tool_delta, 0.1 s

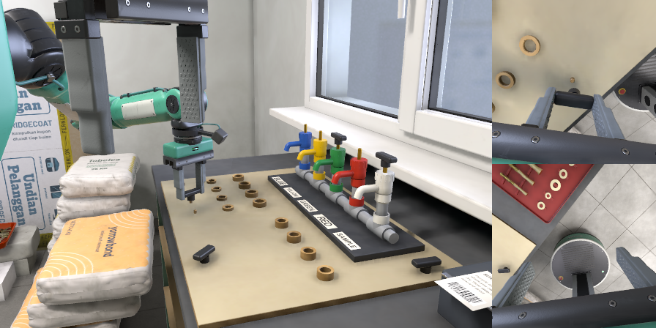R -75 59 327, 0 100 0, -41 0 -91, 110. L -136 336 928, -1 100 0, -69 -1 -73, 49. Base. Camera 403, 0 28 96, 100 2 0

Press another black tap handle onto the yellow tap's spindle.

R500500500500500500500 L513475452500500484490 B500500500
